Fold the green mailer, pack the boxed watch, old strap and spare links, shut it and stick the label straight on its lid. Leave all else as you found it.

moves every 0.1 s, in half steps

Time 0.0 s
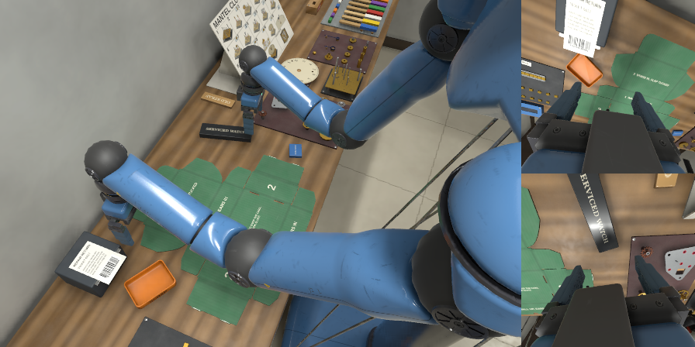C554 R500727463500600500524500597094e560678411 L435703359500600500524500597094e503658318

hold
E498491
E493471
E488451
E487446
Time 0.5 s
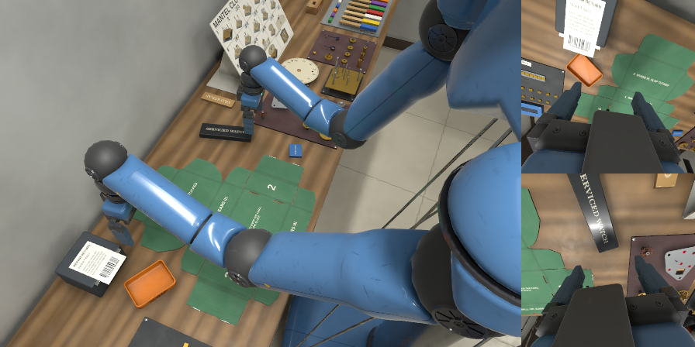C554 R500727463500600500524500597094e560678411 L435703359500600500524500597094e503658318

E491460
hold
hold
hold
hold
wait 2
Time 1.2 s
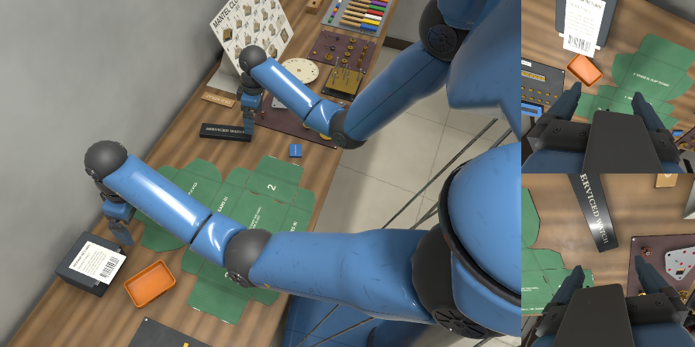C554 R500727463500600500524500597094e560678411 L435703359500600500524500597094e503658318

R465482474501500506460 L463504474503500514460
R427464448503500514460 L426508450509500529460
R415458439504500516460 L413508439512500532460
R415460439504500516500 L413508439510500533500
R415458441504502516500 L413506441510500533500
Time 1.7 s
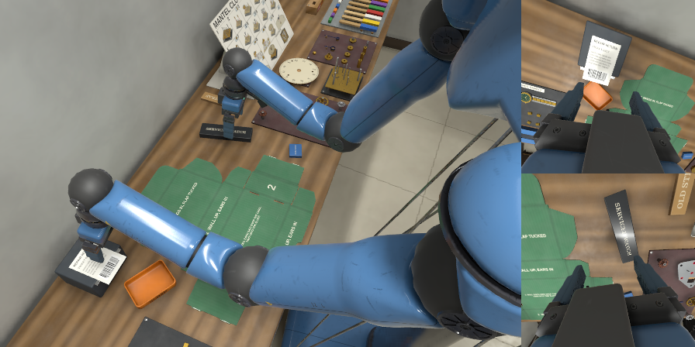C554 R483719451490599503524500597083e555677408 L417705347478597507525498597079e502661311

R416458443504502516460 L421504448510500533460
R418460442504500516460 L453502468505500521460
R418460442502500516460 L485500491502500508460
R418460442502500516460 L500498500500500502465
R423462447504500516500 L502500500
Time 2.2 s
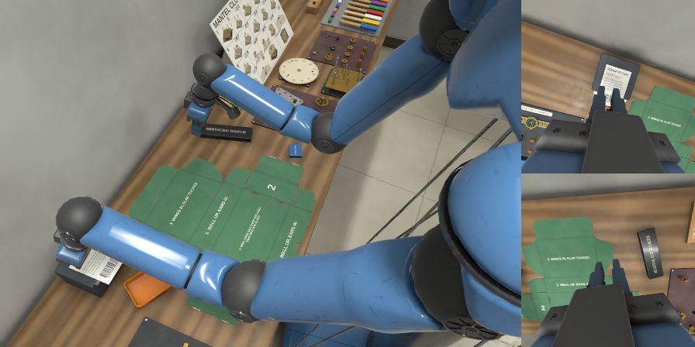C554 R459708434475597507525500597011e545674404 L406705340463592512525497597007e502662306

R452476467502500510500
hold
R500498500
hold
hold
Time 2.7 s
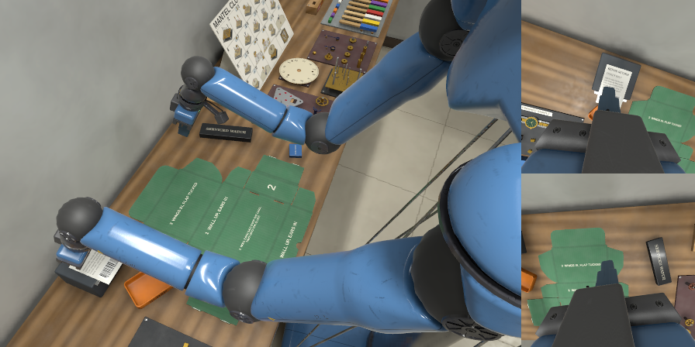C554 R453705430471596508525500597000e542673403 L406706340463592512525497597000e502663306

hold
B496499498
B486496494
B471492488
B458488482
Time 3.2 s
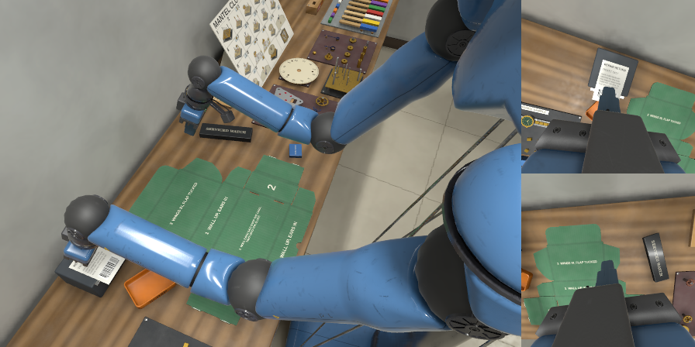C554 R459706433472596508527499596000e550673404 L411707343465593513527497596000e508663307

B449485478
L515486502 B446484476
B449485477
B456488481
B467491486
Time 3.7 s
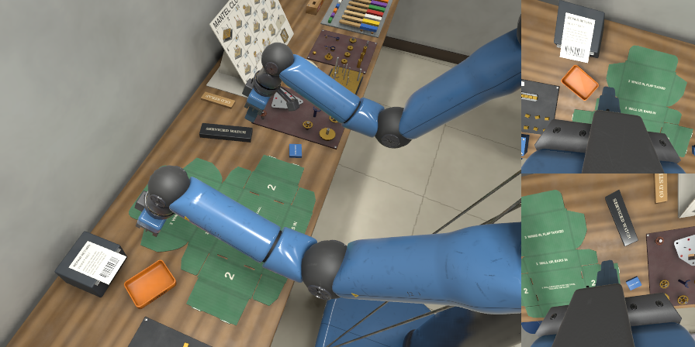C554 R498704444471595510535500594000e586673408 L443704358464592515534498594000e536663315

B482495491
hold
hold
hold
hold
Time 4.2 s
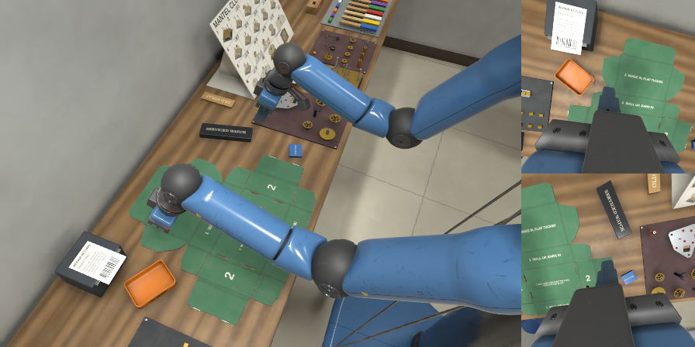C554 R505705446473596511537500593000e591673408 L448706361465592516536497593000e540663316

hold
hold
hold
hold
hold
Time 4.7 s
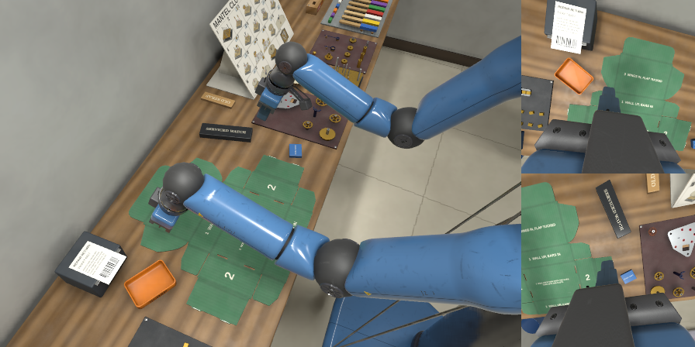C554 R506704445472595511537500593000e592673408 L449705361465592516536498593000e540662316

hold
R500502500 L500502500
R502512499e500514500 L502510499e500514500
R504528499e500532500 L504528499e500532500
R502542499e500542500 L502542499e500542500
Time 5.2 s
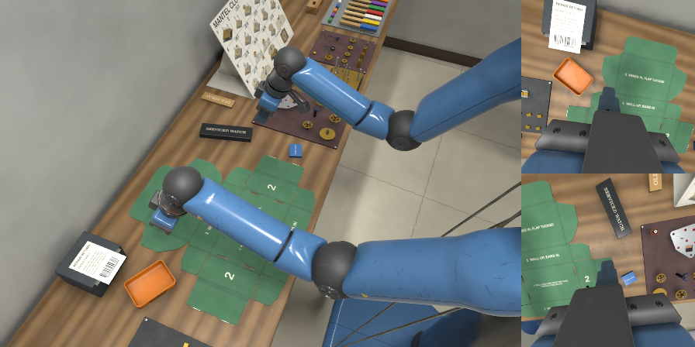C554 R506708445472595511537500593000e592676408 L449709361465592516536497593000e540666316

R498550501e502542499 L498550501e500542500
R498550501e502542499 L498550501e500540500
R500542500e502540499 L500542500e500540500
R502536499e500540500 L502536499e500540500
R502530499e498540501 L502530499e498540501
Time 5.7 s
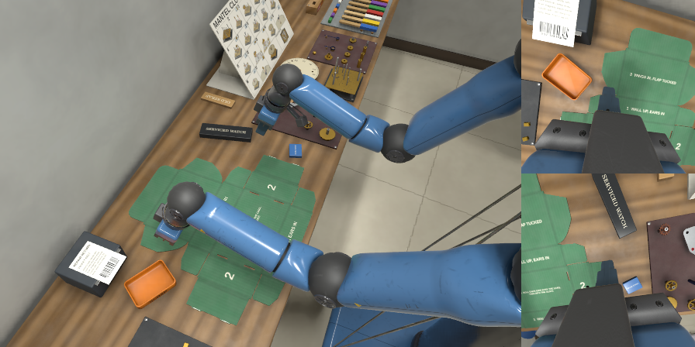C554 R506721446472596511537500593000e592688408 L449722361465592516536497593000e540677316

R502516499e496528501 L500516500e498530501
hold
hold
R500500500 L502500499
hold
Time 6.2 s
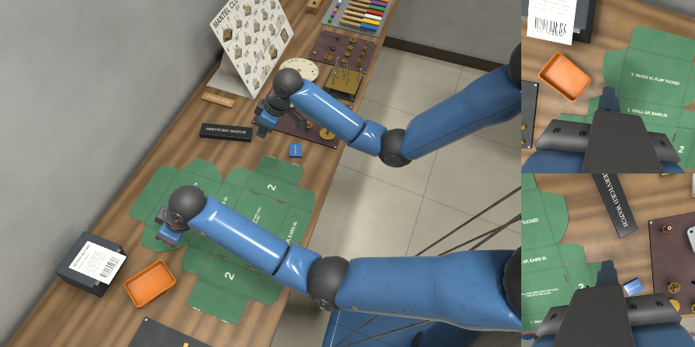C554 R506723446472596511537500593000e592692408 L449724361465592516536497593000e540681316

hold
R481508490501500504500 L508520499500500504500
R449518472504500509500 L520550497500502511500
R430524462504500511500 L520548497500502511500
R425526460504500511500 L510522498500500506500
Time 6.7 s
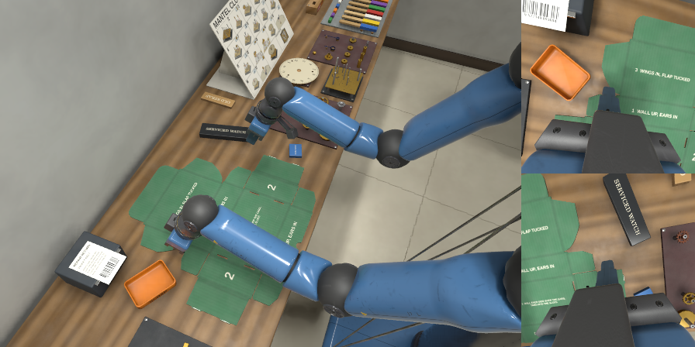C554 R496727441467594513537500593000e588690406 L452732361460590516537500593000e546686314

R425526460505500513500
R425524460505500513500
R446518469504500509500
R477508485
R497500497
